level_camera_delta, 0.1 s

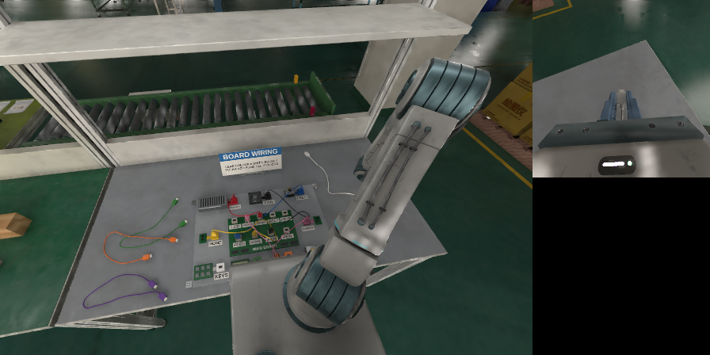R 475 677 400, 65 75 -13, -17 -2 -98, 16. Base. Camera 802, 0 79 61, 100 0 0

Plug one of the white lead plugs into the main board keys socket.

R469495507501484510484 B500500500
